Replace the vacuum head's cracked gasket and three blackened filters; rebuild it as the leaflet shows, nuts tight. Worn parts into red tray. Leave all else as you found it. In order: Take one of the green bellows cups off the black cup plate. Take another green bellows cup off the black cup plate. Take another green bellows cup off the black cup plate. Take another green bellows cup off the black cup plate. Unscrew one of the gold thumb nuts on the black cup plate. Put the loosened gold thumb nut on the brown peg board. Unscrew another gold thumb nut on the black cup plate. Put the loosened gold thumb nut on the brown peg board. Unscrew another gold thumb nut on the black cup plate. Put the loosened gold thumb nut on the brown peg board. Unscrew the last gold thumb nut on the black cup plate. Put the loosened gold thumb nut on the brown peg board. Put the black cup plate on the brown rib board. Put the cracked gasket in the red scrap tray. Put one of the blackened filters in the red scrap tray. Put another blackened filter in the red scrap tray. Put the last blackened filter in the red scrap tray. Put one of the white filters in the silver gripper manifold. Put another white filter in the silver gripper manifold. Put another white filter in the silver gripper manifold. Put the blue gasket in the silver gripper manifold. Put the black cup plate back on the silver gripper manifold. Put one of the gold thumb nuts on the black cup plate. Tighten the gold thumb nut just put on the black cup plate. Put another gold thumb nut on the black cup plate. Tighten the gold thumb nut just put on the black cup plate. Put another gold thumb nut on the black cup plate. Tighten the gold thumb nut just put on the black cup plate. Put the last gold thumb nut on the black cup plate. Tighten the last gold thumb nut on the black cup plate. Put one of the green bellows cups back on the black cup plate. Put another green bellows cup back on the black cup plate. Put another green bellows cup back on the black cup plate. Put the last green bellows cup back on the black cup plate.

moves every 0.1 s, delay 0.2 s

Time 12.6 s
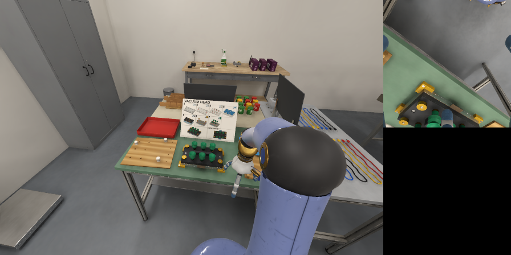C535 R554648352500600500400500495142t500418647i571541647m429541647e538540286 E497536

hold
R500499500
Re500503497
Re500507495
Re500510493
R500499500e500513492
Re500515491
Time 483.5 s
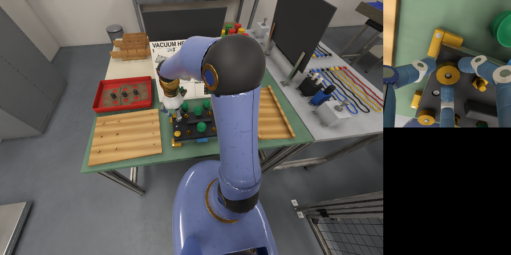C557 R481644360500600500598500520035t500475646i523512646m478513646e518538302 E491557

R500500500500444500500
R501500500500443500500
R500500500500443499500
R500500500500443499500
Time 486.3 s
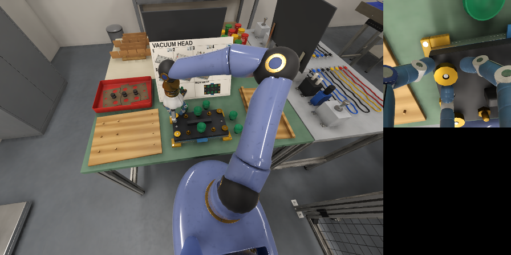C557 R481645360500600500586500448036t500475646i523513646m477513647e551556328 E491557

Rt500504500i496497500m504497500
Rm504497500
Rt500504500i496497500m505498500
Rt500504500i496498500m500500499
Rt500504500i496498500m500500499
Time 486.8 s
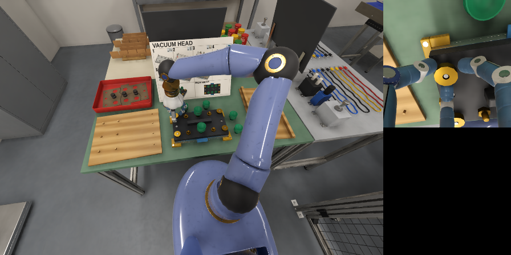C557 R481645360500600499585500448029t500478646i519511646m480511647e551556328 E491557

Rt500499500i496498500
Rt500503499i497498498m506497498
Rt500508496i491495495m512493495
Rt500510496i490494494m514492494
R500499500500504500500m512492495
R500499500500524500500i490494495
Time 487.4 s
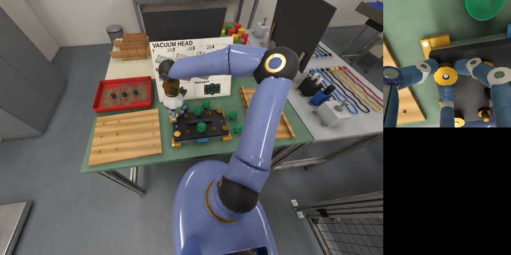C557 R481645360500600499585500448024t500480646i516509646m481511646e551556328 E491557

R500499500501546500500t500509496
R500499500501556500500t500510496i489494494m512491494
R500499500500558500500t500511495i487492493m513490493
R499499500500558501500t500512495i486491492m515489492
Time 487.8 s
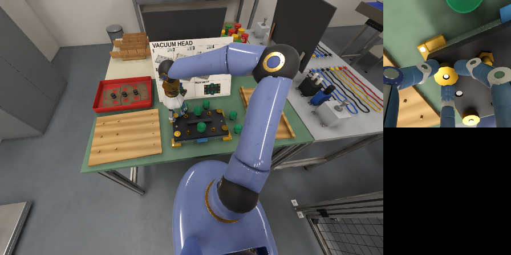C557 R481645360500600500553500415023t500480646i516509646m482512646e547551324 E491557

R499499501501558501500i485491492m515488492
R500499501500558500500
R500499501500558500500m514487492
R500499501501558500500e487492489
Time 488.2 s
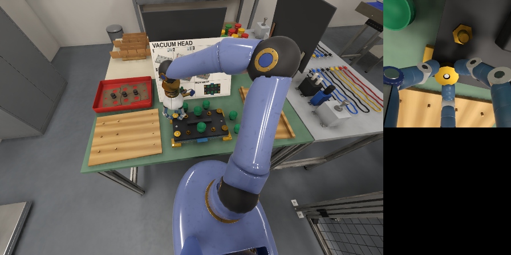C557 R481645360500600500469500405023t500481646i516509646m483512646e540545317 E491557

R500499501501558500500
R500499502500558501500
R500499502500558501500
R500499502500558500500t500512494m512487492
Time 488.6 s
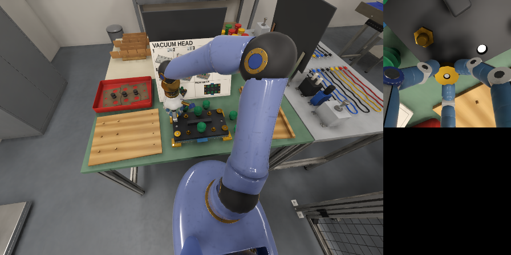C557 R481645360500600500407500463023t500481646i517509646m483512646e534541313 E491557

R501499501500559500500i483492491
R501499501500558500500
R501499501500558500500
R501499501501558500500m511486492
